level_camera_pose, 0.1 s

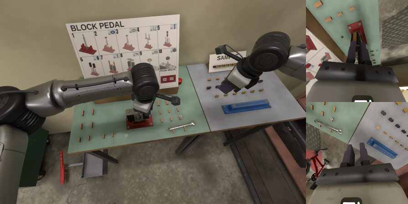R 267 401 296, -13 98 11, 64 0 77, 17. L -24 469 238, 0 100 0, -37 0 -93, 11. Base. Head -8 60. Camera 604, 0 87 50, 100 0 0
R567600324487598511564500577017 L494617310500600500463500407011 B500500500 E500500

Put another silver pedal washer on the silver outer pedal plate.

L494617310500600500463500407026
